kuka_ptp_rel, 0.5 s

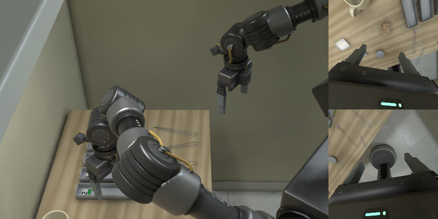R joints 157 8 -134 106 -40 55 -172, 444 -109 292, 0 0 -100, 0 -100 0, 110. L joints 140 28 -135 91 -74 42 139, 540 320 233, 0 0 -100, -6 -100 0, 89. Torso joints 596. Camera -138 865 1201, 51 -57 -64, -77 -64 -4

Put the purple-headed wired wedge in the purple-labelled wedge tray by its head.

R: PTP_REL {A1 -0.01, A2 -0.11, A3 0.05, A4 -0.08, A5 -0.01, A6 0.06, A7 0.03}
L: PTP_REL {A1 -4.49, A2 -4.66, A3 5.77, A4 7.62, A5 6.80, A6 -4.59, A7 -22.79}
L: GRIP(24.0)
